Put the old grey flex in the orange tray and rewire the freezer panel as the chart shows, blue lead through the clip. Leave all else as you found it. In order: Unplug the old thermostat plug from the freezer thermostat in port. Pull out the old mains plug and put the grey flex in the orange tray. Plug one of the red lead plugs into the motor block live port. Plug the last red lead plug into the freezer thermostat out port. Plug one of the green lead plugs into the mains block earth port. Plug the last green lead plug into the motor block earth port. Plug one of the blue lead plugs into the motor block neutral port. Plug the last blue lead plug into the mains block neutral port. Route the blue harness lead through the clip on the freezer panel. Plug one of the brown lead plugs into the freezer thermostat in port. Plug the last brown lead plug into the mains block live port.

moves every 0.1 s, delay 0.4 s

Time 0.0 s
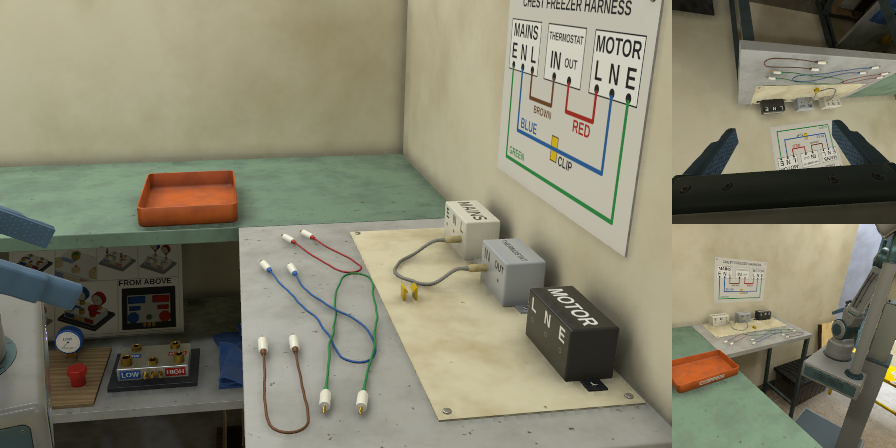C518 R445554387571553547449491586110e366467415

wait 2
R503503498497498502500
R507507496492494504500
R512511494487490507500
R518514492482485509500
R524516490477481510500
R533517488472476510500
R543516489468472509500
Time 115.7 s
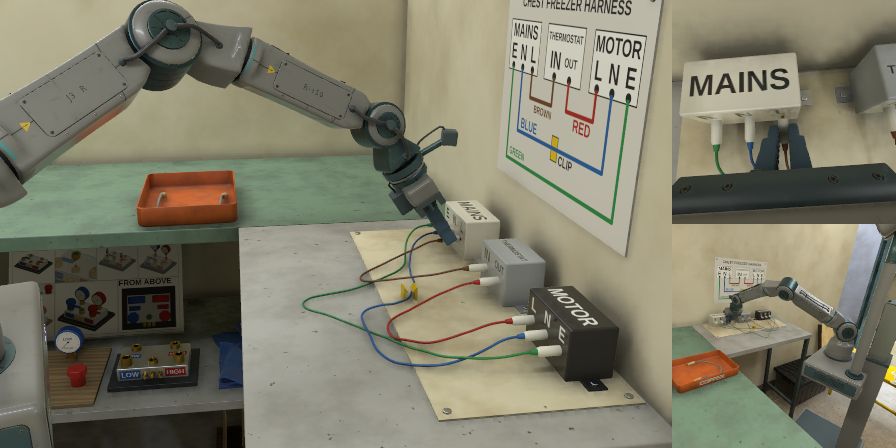C518 R549601526552585508515500401010e443519490

R501501500
R497501500
hold
R497500499
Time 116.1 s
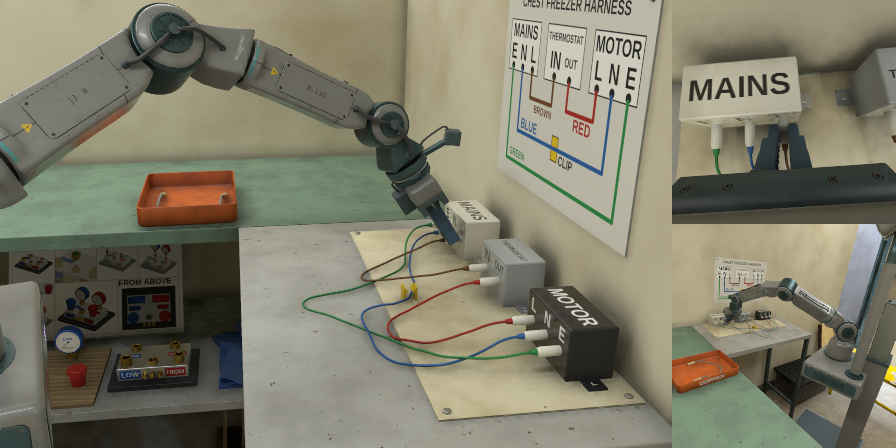C518 R550601527552585508515500401010e444519490

hold
hold
R499500499500501501520
R499499499
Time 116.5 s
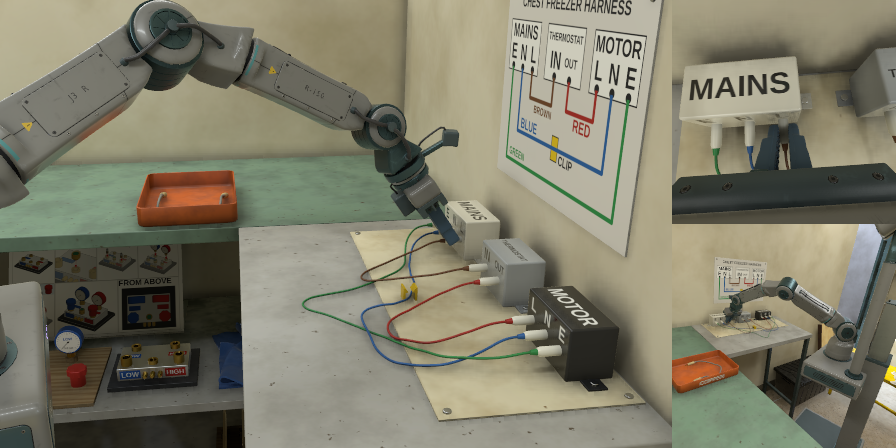C518 R550601527554584509515500401010e443518490

R496491499e495496502
R491481499
R482468497
R474461493500500501530
R466461487
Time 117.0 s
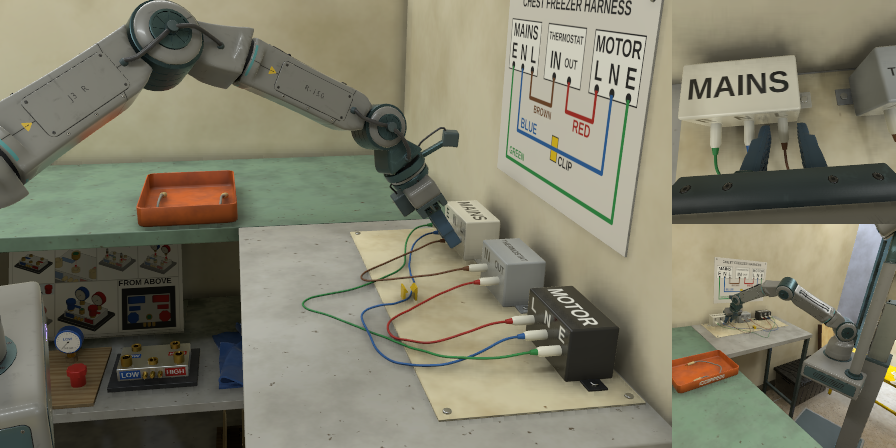C518 R549601526554584508515500401030e442517490

R461465482
R457469479
R457470477
R458472478
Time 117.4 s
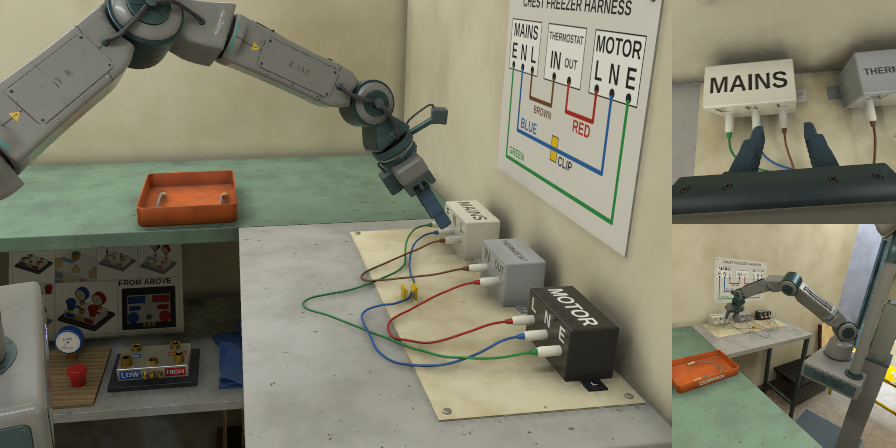C518 R541588524553584508515500401060e432504488

R461474480
R470480484
R480487489
R490494494
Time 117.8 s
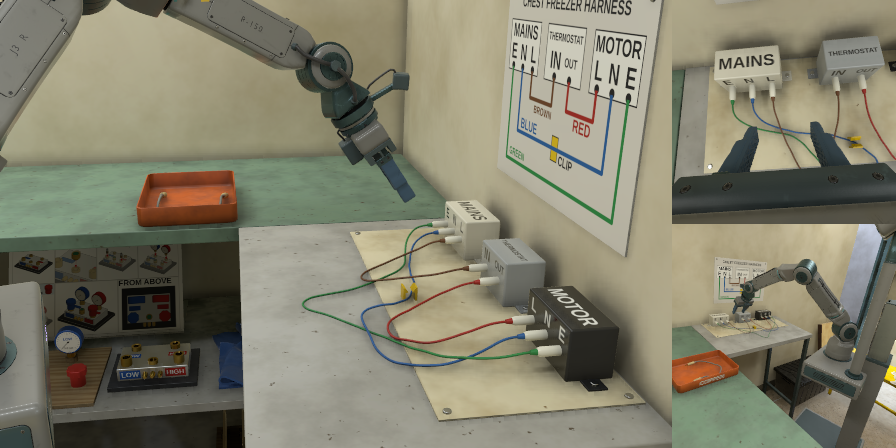C518 R524575516553584509515501401060e416487479

R496498498500500501500
R500500500500500501500
R501500500
hold
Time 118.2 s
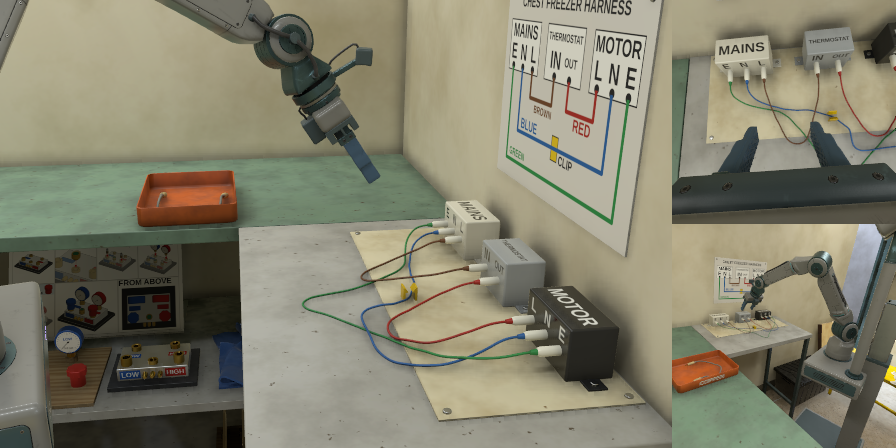C518 R513567510553584508515500401060e408481473

hold
hold
hold
hold
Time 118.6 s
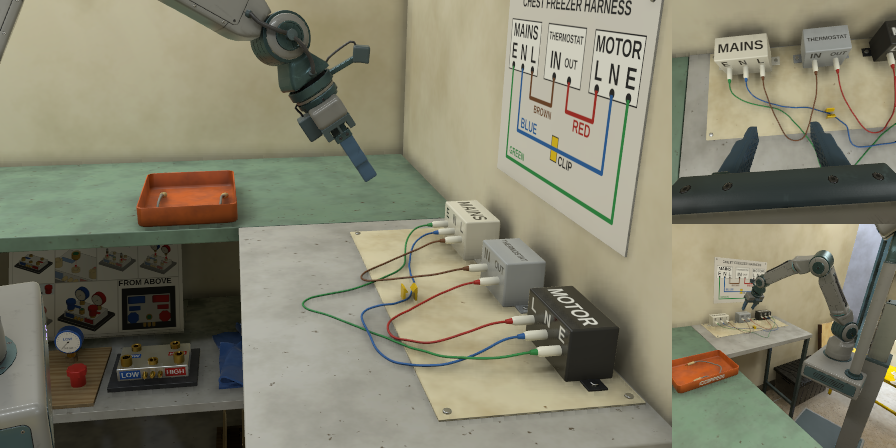C518 R513567510552585508515500401060e408480473

hold
hold
hold
hold
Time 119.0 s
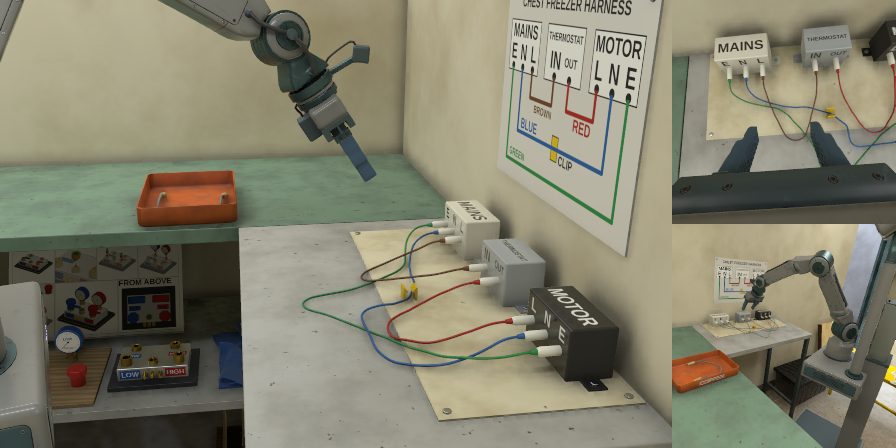C518 R512567510552585508515500401060e408480473

hold
hold
hold
hold
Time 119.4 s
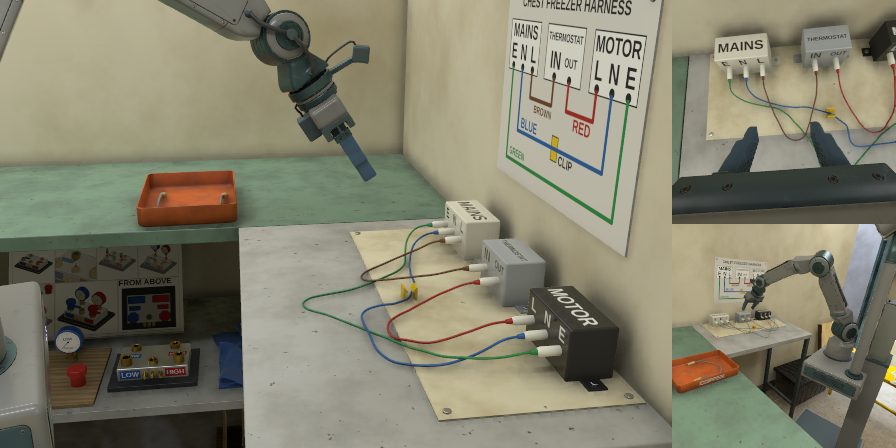C518 R512567510552585508515500401060e408480473

done
